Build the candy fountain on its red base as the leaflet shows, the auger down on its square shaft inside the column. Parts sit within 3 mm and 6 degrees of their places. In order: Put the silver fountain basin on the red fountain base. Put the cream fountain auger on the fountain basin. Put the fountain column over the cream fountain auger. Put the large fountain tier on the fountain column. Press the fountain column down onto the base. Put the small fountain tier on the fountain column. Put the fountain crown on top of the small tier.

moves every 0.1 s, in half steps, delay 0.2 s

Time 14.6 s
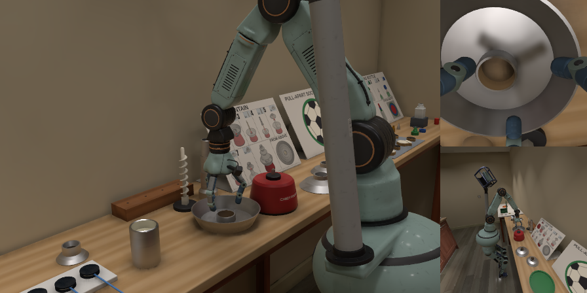C515 R499621544500600500400500497080t500452646i541524647m459524647e539486519

R507504509501510498500
R503502503502504501500
hold
R500500500500500500500
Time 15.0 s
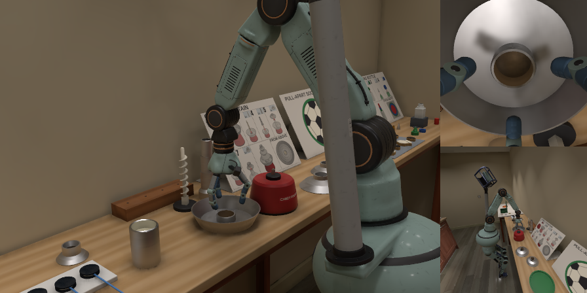C515 R502623549500600500401500512080t500452646i541524647m459524647e540487521

R500502500
R500514500
R501528498
R499540497
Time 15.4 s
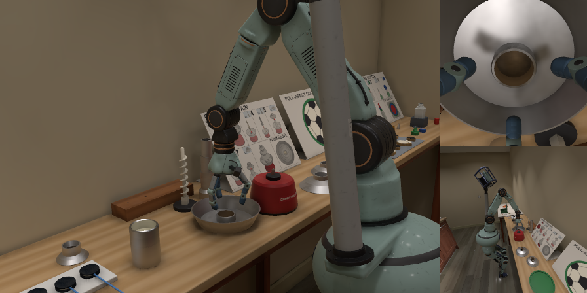C515 R502623549500600500401500513080t500452646i541524647m459524647e540487521

R501546498
R500538500
R500526500
R500514500
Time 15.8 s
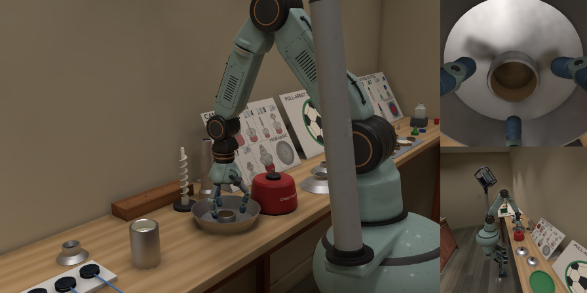C515 R502631548500600500401500513080t500452646i541524647m459524647e535491525

R500504500
hold
hold
Rt500505500i496497500m504497500
hold
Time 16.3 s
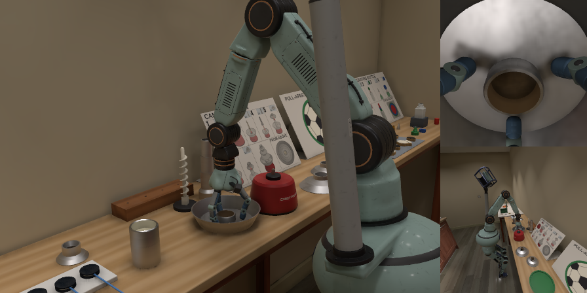C515 R502635548500600500401500513080t500452646i541524647m459524647e532494526

Rt500505500i496497500m504497500
Rt500505500i495498500m505498500
Rt500505500i495498500m505498500
Rt500505500i495497500m505497500
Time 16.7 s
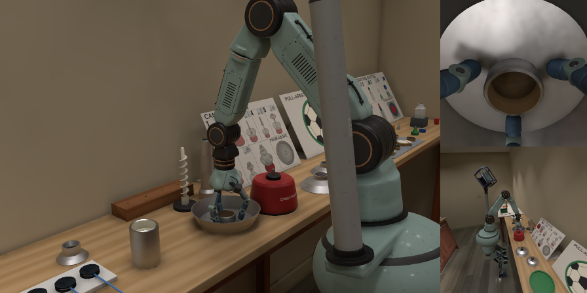C515 R502635548500600500401500513070t500457647i537521647m463521647e532494526

Rt500505500i495497500m505497500
Rt500505500i495497500m505497500
Rt500505500i495497500m505497500
Rt500501500i499499500m501499500
